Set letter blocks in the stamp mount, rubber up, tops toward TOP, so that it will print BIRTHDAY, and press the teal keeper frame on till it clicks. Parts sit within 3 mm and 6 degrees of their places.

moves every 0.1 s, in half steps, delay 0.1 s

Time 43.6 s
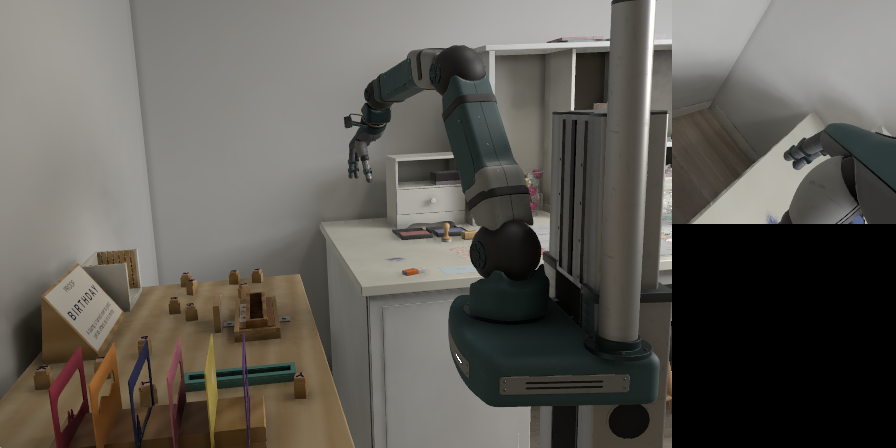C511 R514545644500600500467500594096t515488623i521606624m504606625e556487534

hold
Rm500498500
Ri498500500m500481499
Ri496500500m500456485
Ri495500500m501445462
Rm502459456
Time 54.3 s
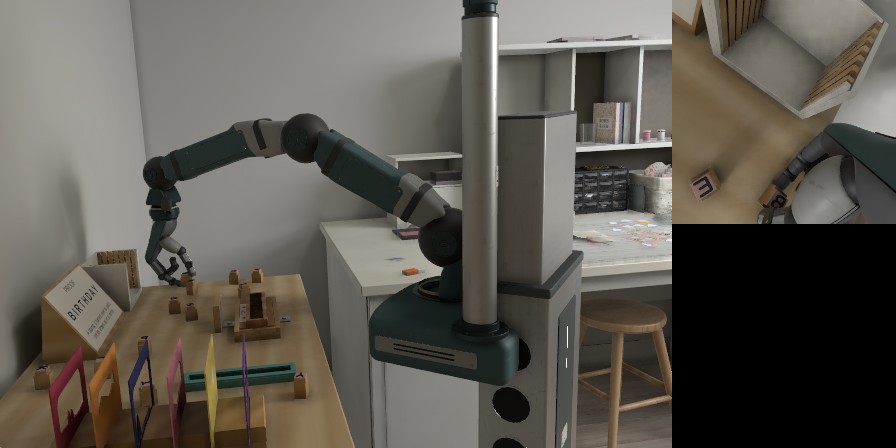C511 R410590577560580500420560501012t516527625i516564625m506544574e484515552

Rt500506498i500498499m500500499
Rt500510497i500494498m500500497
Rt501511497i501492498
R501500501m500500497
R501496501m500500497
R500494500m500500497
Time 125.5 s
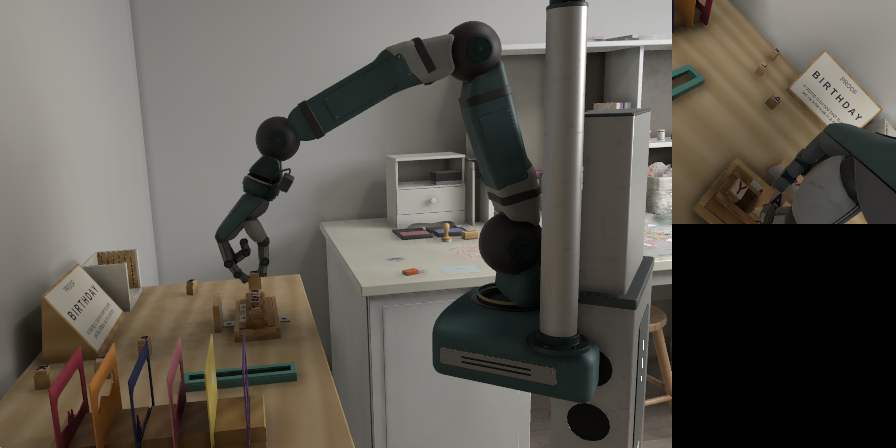C511 R460570501523597505403523489008t515529624i516561625m507544564e557480511

R498520496
R499516499
R500512500
R500508500
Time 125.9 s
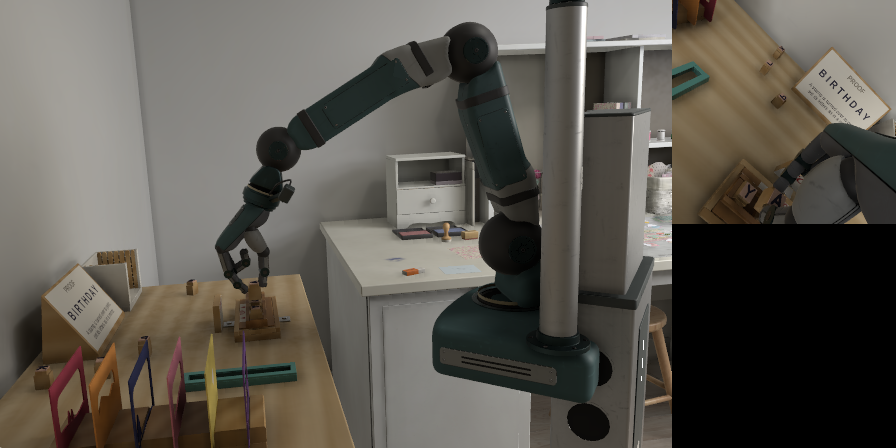C511 R460574501523597505403523489008t515529624i516561625m507544564e556480511

hold
hold
hold
R503510500500500503500
R503522500500500506500
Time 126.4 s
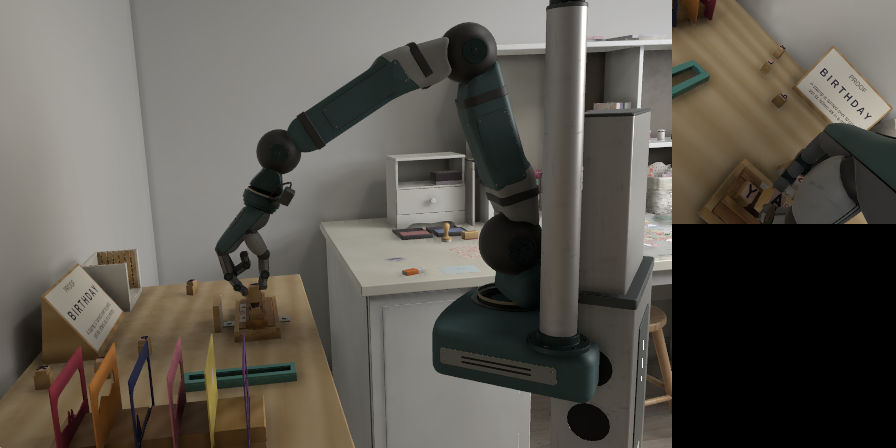C511 R460575501523597505403523489008t515529624i516561625m507544564e556480511

R501526501
R500522500
R500518500
R500514500
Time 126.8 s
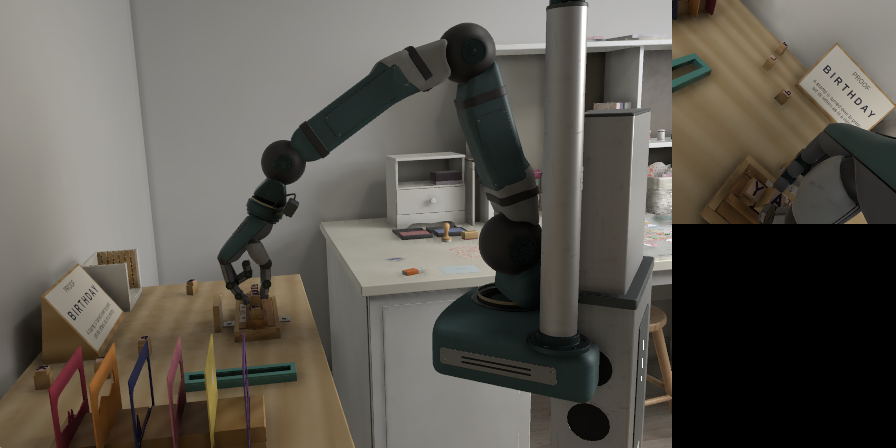C511 R460580501521598505403521489008t515529624i516561625m507544564e554481511

R500512500
R500510500
R500508500
R501506501
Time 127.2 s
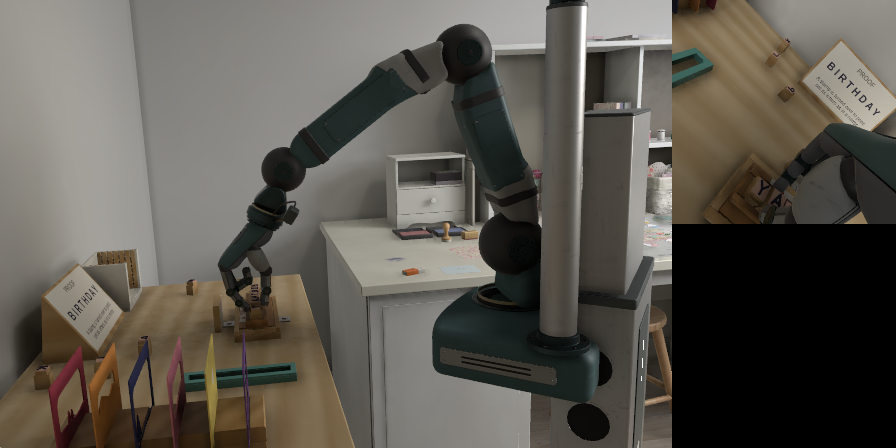C511 R460582501521598505403521489008t515529624i516561625m507544564e553481511

R501504501
R500502500
Rt501505499
hold
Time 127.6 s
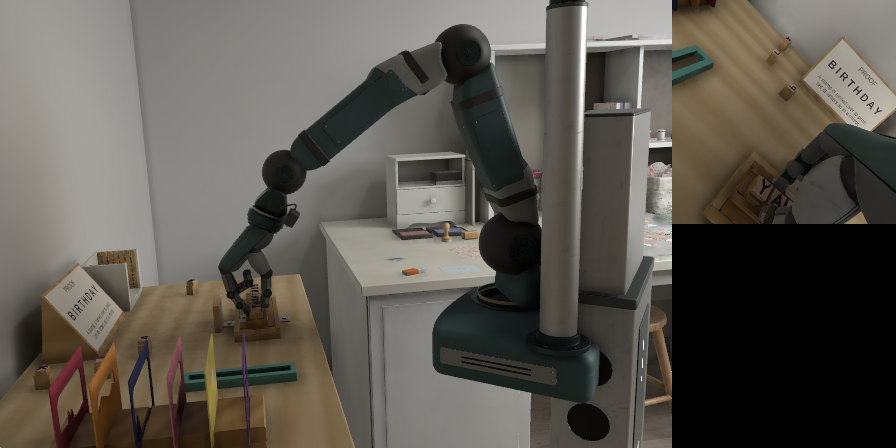C511 R460583501521598505403521489008t515529624i516561625m507544564e553481511

Rt501504500i500496499
Rt500501500i500499500
Rt500499500i500501500
Rt500497499i500504500
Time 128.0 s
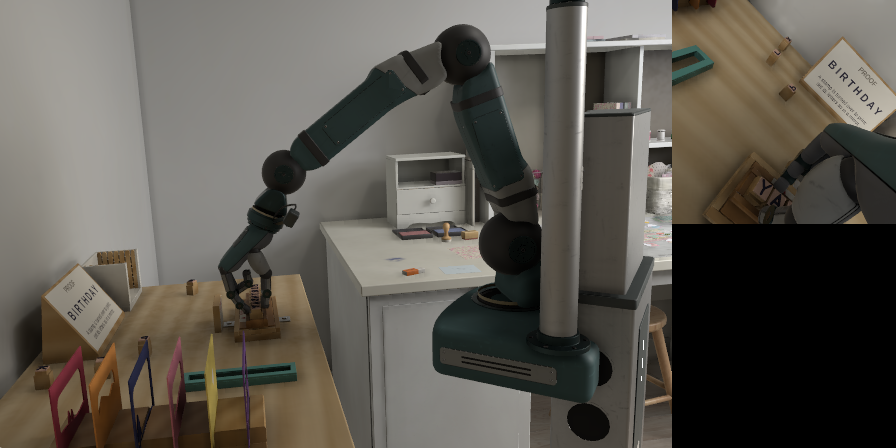C511 R460583501521598505403521489009t515528624i516561625m507544564e553481511

Rt500496500i500505500
Rt500497500i500504500
Rt500499500i500504500m500500501
Ri500503500m500499505
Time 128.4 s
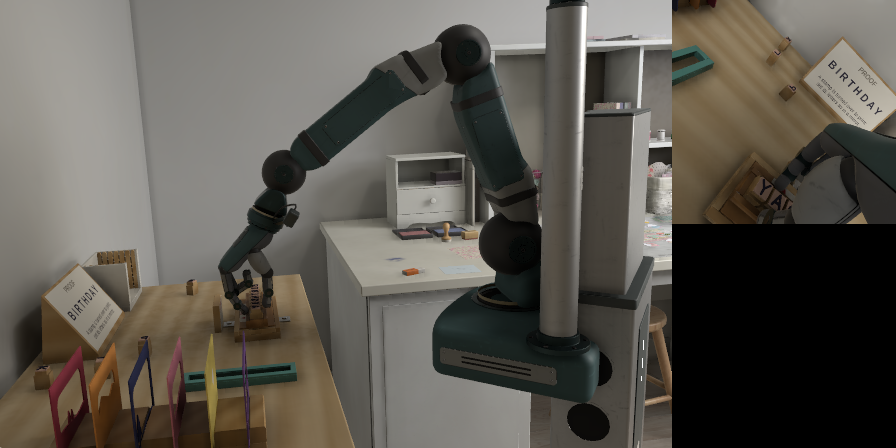C511 R460583501521598505403521489015t515525624i516565625m507544564e553481511

R500496500m500499507
R501472499i499501500m500500506
R503450491503494503500m499500505
R510452452507468512500m499500502
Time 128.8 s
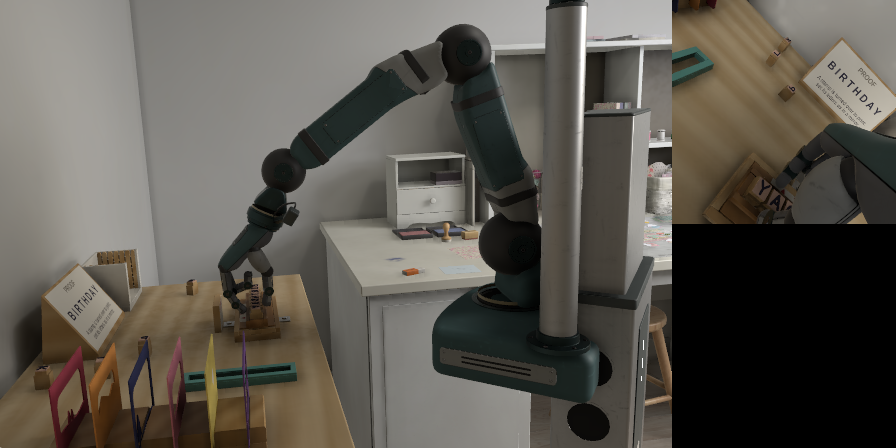C511 R460579500520598505403521488015t515525624i515568625m507543571e556480511

R514470409515442522500t500493500i500507500m500500502
R520490385519428529500t500482500i500518500
R524504378519424532500i500517500
R526514376520426535500
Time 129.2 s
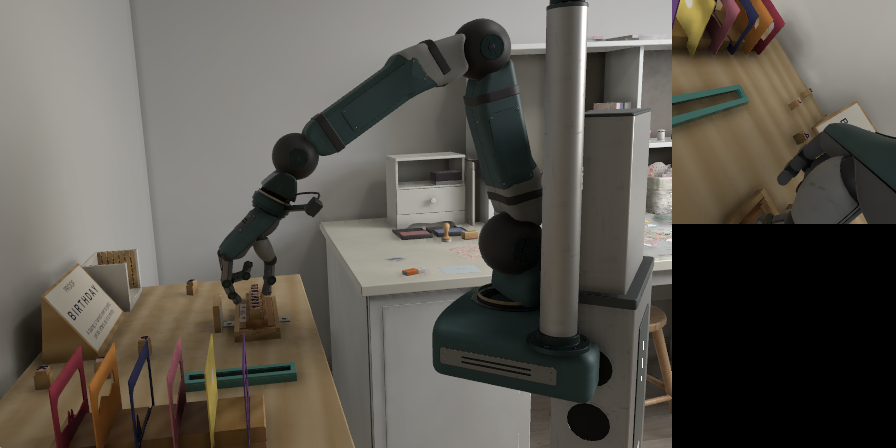C511 R462574483499598520413509451032t515514624i515580625m506543574e563479509

R526522376518428536500
R524530383517434535500
R523534393515442533500
R518538416511456527500
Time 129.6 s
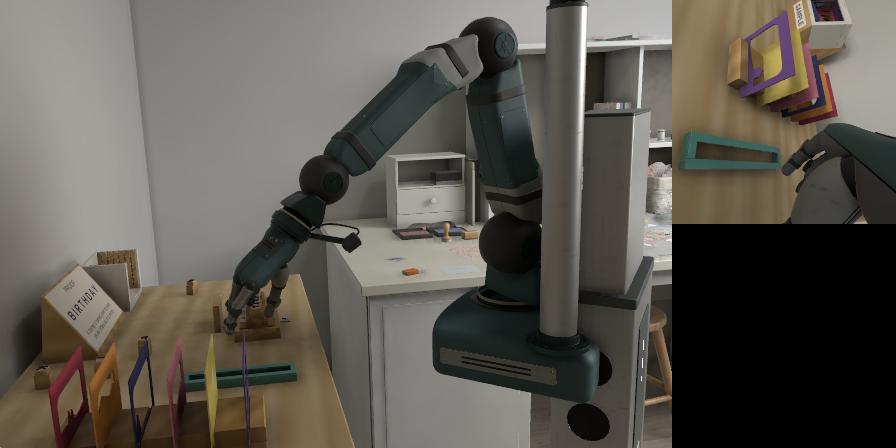C511 R465578460463590525446501416042t515507624i515586625m507543574e561480505

R515538443508472518500
R510524469503486508500
hold
hold
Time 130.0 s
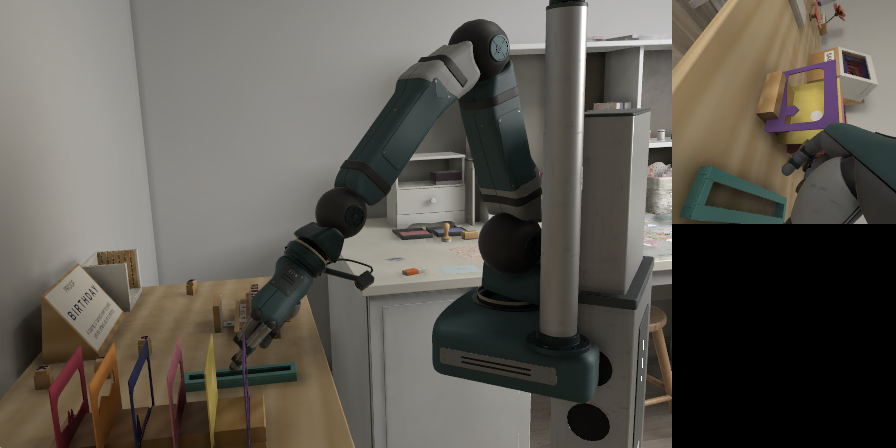C511 R466584450449584521462500407043t515507624i515586625m507543574e558481502

hold
hold
hold
R489522503
R478542506500504500500
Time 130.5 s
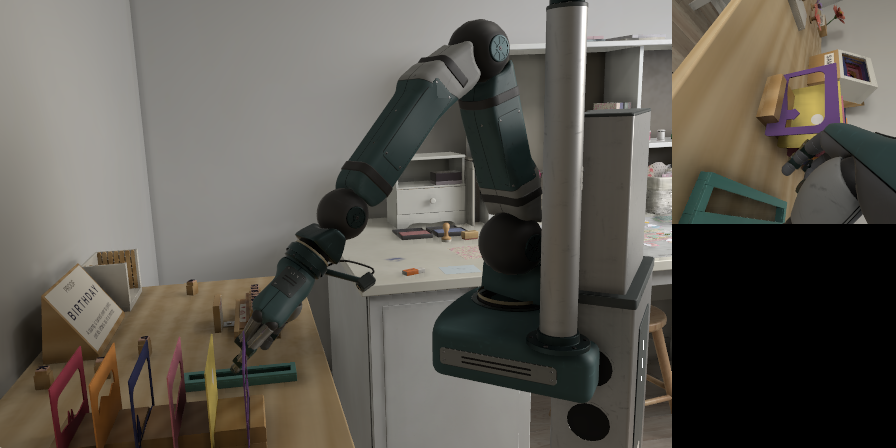C511 R466584449449584521462500408043t515507624i515586625m507543574e557481501

R475544509500504500500
R480532509499504501500t500507500i500494500
R492516506
R496506502i500494500
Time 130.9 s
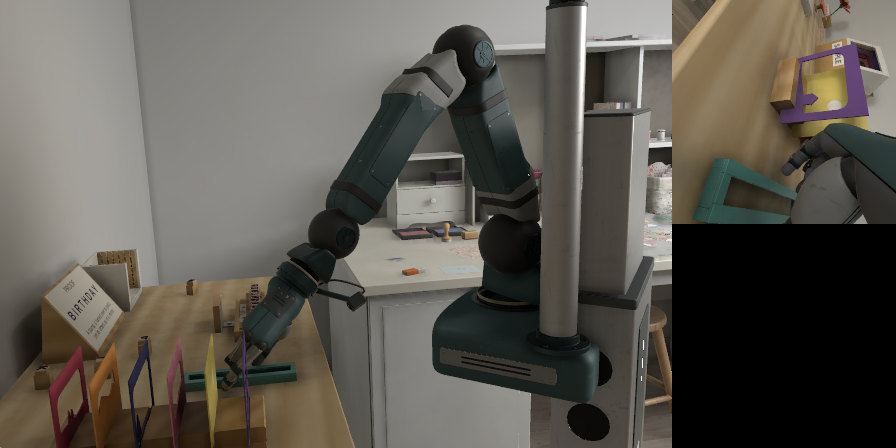C511 R462592451450584522459500409038t515510624i515583625m507543574e550483498

Rt501504500i500495500
Rt501504500i500495500
Ri500495500
R501502501t501504500i500495500
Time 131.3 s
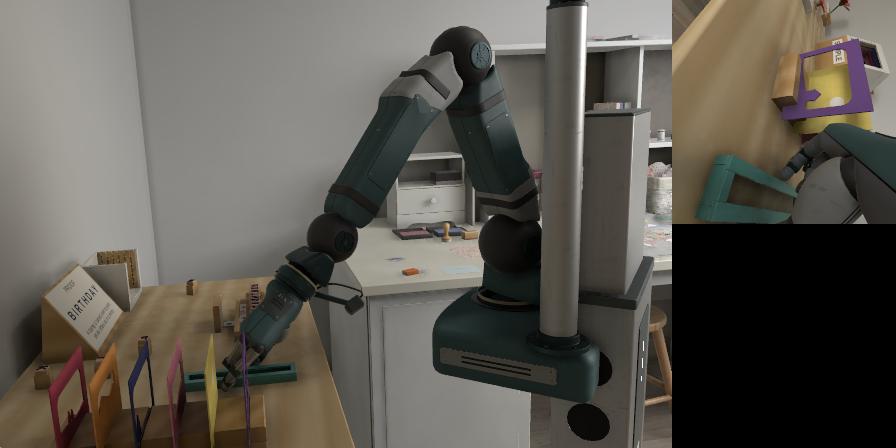C511 R462593451450583522459500409031t514514624i515578625m507543574e550483498

Ri500495500
Rt501504500i500495500
Rt501504500i500498500
Ri501497500
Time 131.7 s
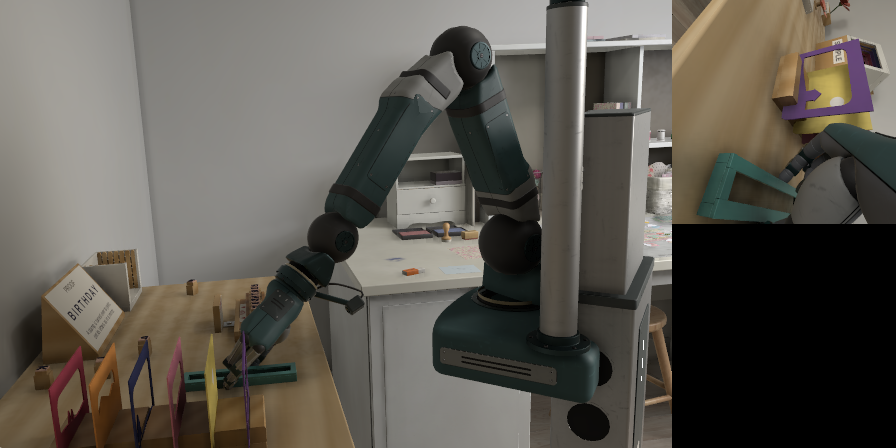C511 R462593451449583522459499409028t514516624i514574625m507543574e550483498

Rt501505500i501495499m500500497
R500502500500502497500
R497500500494512486500t501505500i501494499m500500497
R494500500486526474500m500500497
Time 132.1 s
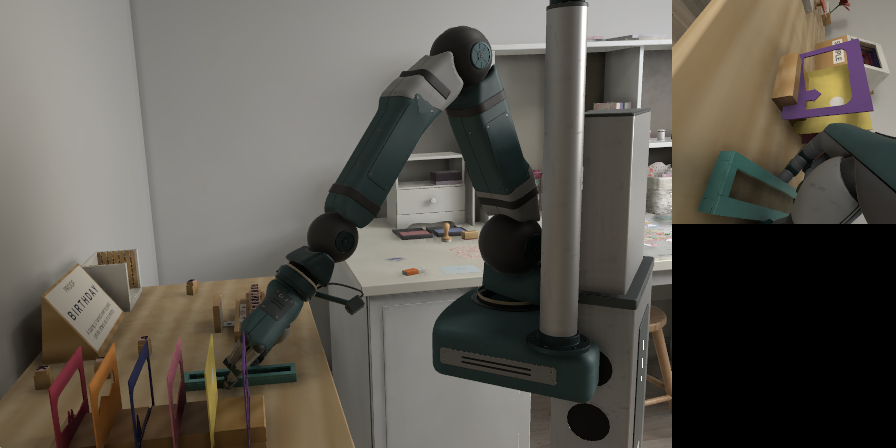C511 R462593451451584522458500409026t514517624i515574625m507543571e550483498

R492500500482534469500
R493500502481538468500t502505500m500500497
R493500502478542471500
R493502504476544472500
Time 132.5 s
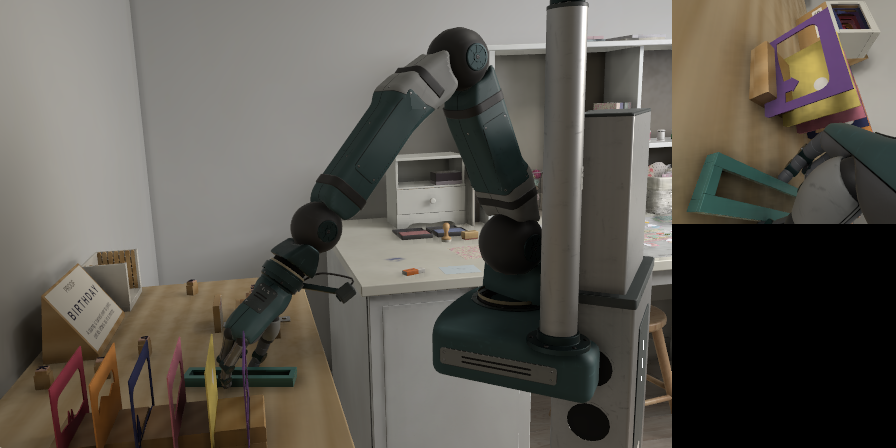C511 R461592451476595519437500423025t513518624i515573625m507543568e548484498

R495502506475544477500
R496502504475544480500t503505500i500495500m500501499
R495502506473544483500
R497504506473544485500t503506499
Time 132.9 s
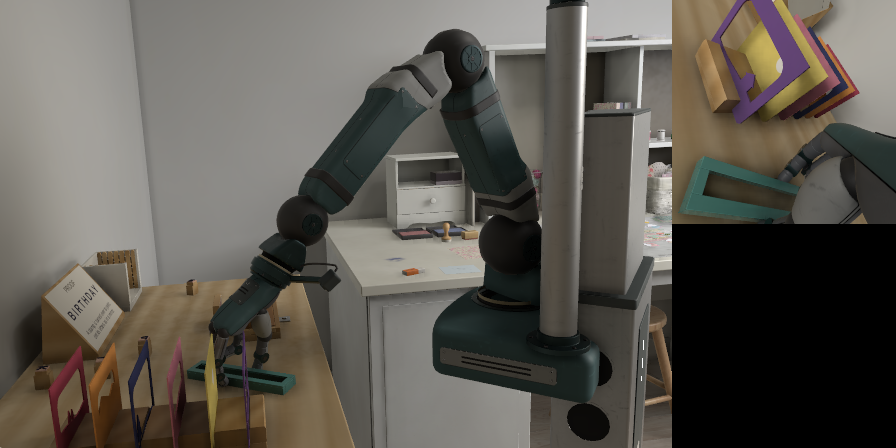C511 R461592451496600506416500446025t513518625i515572625m507544567e547484498

R499504507474542487500
R499504507477536489500
R499504504486522495500
hold
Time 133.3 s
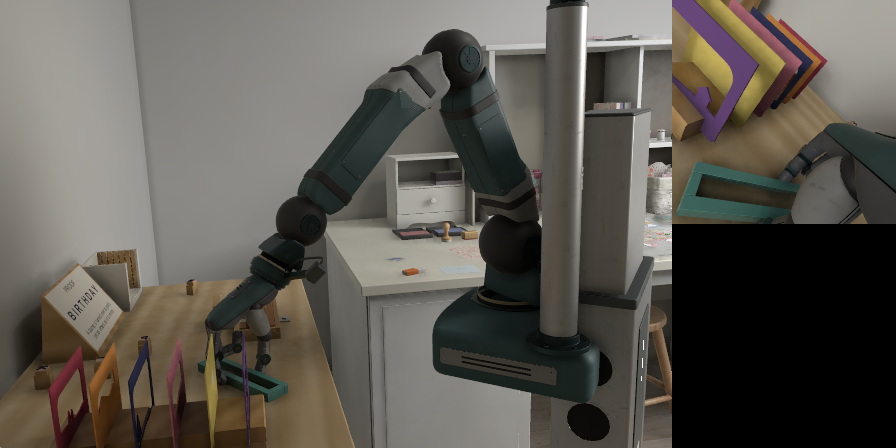C511 R461592452503599489404500471025t514519624i515572625m507544566e547484499

hold
R499504504490514496500
R499506507481526494500t502504500
R499506507484522496500t501501500i500499500
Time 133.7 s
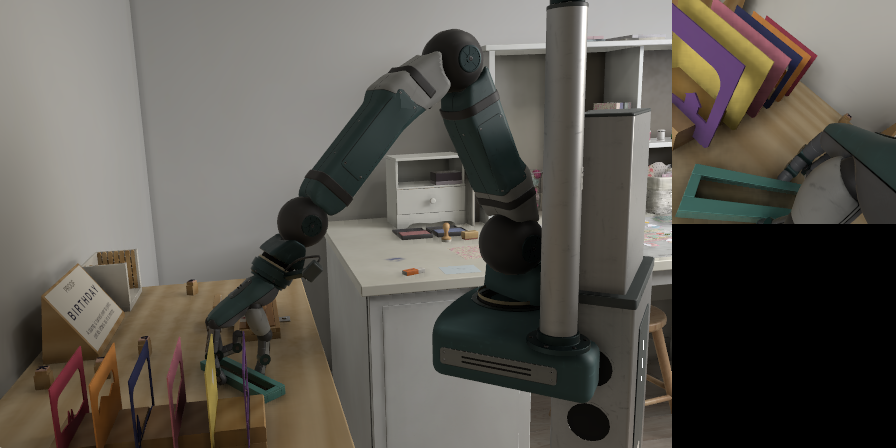C511 R461592452504598483402500479025t514519624i515572625m507544566e547484499

Rt500499500i500501500
Rt500496500i500503500
Rt500495500i500505500
hold
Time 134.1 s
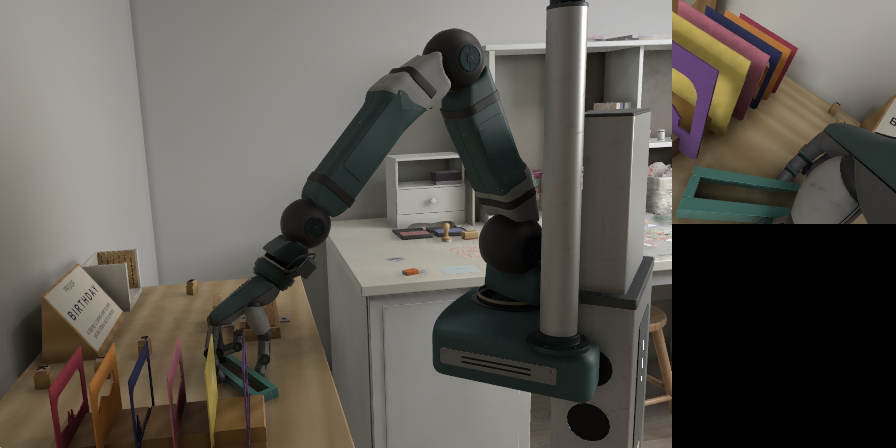C511 R460592452503598478401500485026t514518624i515574625m507544566e547484500

Rt500495500
Rt500495500i500503500
Rt500495500i500504500
Rt500495500
R501504499503496500500t499495500
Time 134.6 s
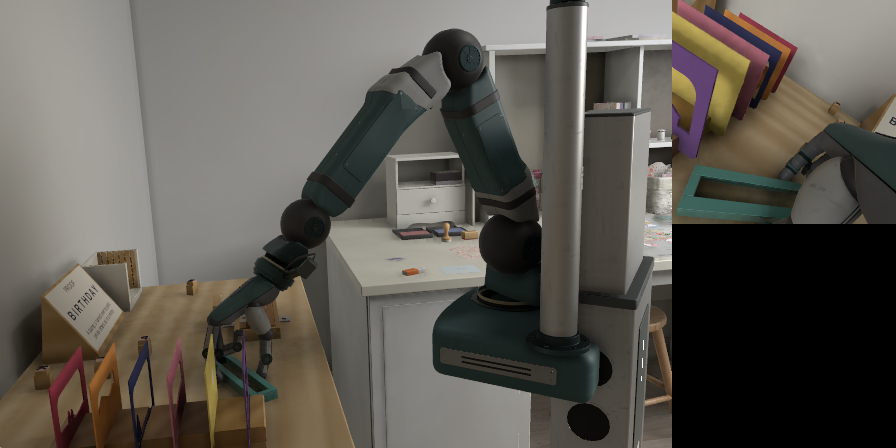C511 R460592452503598478401500486032t515514624i515577625m507544566e547484500

R501504496513482504500
R501504493524466509500i499503500
R503504491529456513500t499499501
R504504493530454512500t497500501i500499500
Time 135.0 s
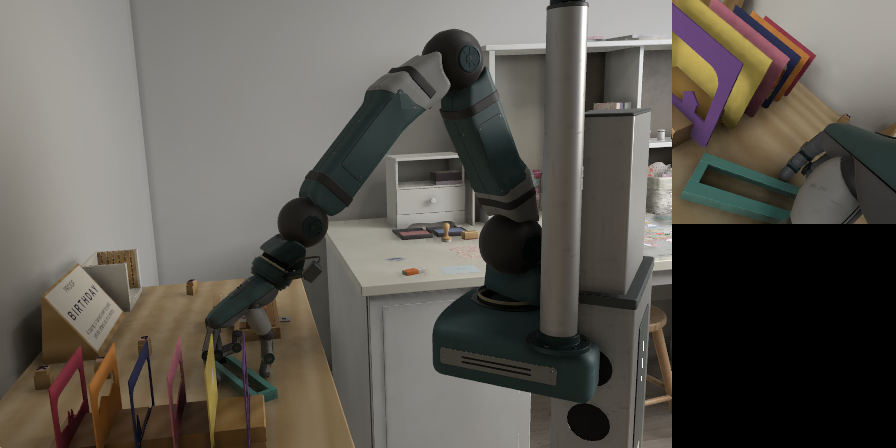C511 R461592452501600492406498466037t516510624i514580625m507544566e547484499

R504504493529456513500t497501500
R503504494526460513500t498505500i501495500m500499508
R503504497517474508500t499505500i501495500
Rt500505500i500495500
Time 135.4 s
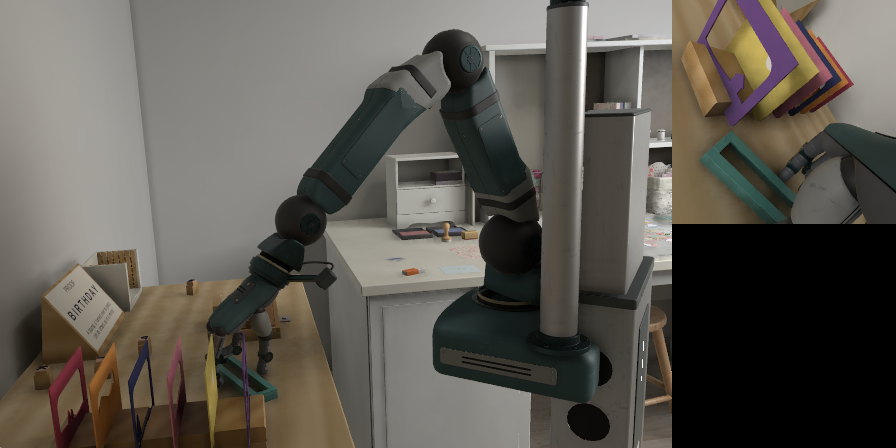C511 R461592452494599509418500442032t515513624i515578625m507543572e547484498

Rt500504500i500495500
Rt500504500i500495500
Rt500504500i501494500
Rt501505500i501494500
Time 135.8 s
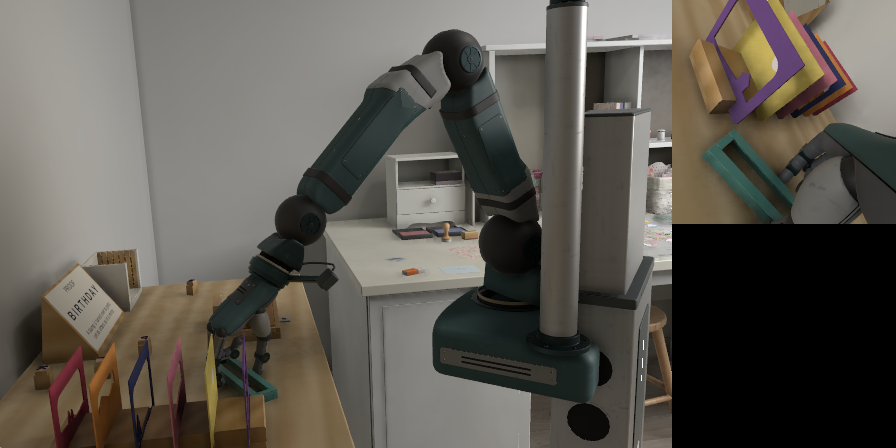C511 R461592452493599509419500442027t515517624i514575626m507543574e547484498

Ri501494500
Rt500505500i500494500
Ri500493500
Rt500505500i501493500
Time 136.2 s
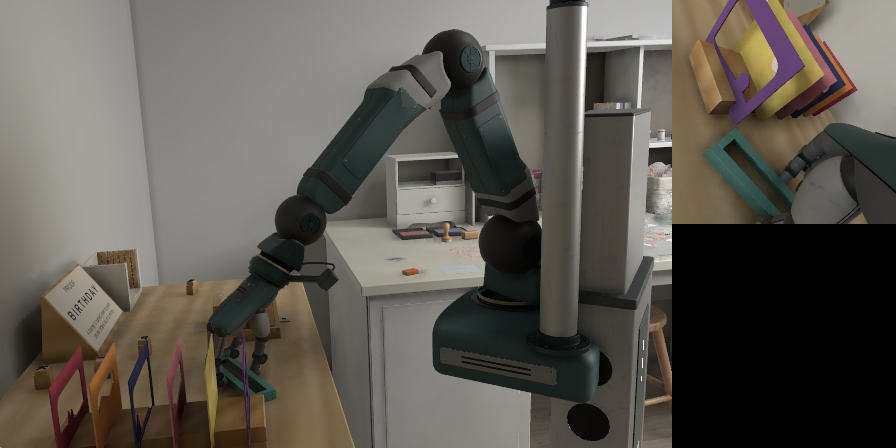C511 R461592451493599509419500442021t515522625i514572626m507543574e547484498

Rt500501500i501496499
Rt500505499i501492498m500500498
Rm500500497
R501502501t500506499i501492499m500500497
R502484504m500500497
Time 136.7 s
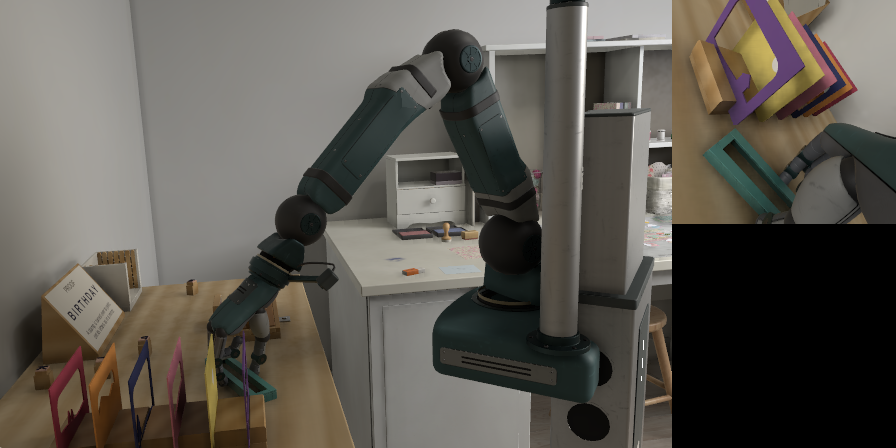C511 R461592451493599509419500442019t515523624i514570626m507543572e547484498

R500462511m500500497
R497448535503506497500t501506499m500500497
R496448562503514494500
R493454581503518491500m500501498
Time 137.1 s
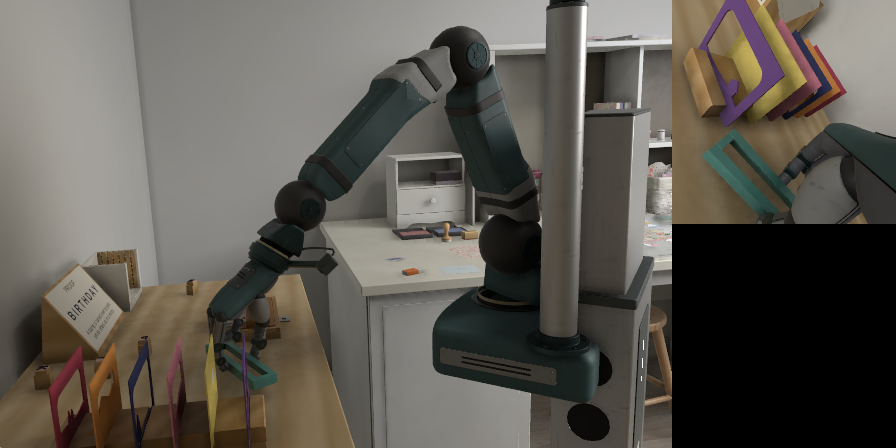C511 R461584457495599511417502444019t515522625i515570626m507543568e553482502

R493460587503518491500
R492464591504520493500
R492468594503520491500
R492472596504520490500
